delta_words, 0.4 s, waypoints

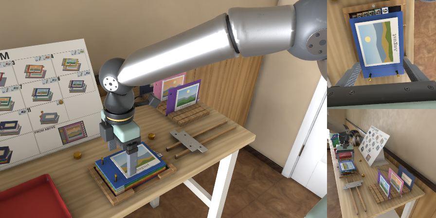R -80 469 505, 0 100 0, 57 0 -82, 94. Camera 536, 3 53 84, 100 -6 0

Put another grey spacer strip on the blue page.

R right 57 up 22 away 50 cw 32
